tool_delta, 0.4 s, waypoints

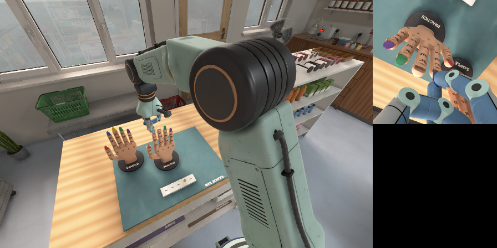R -137 437 444, 0 100 0, -90 0 -44, 13, tips 0 27 100, 7 4 147, -7 4 147. Base. Camera 712, 0 68 73, 100 0 0

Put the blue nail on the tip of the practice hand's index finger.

R497501506500500500487t500499500i495499498m504499498 B500500500
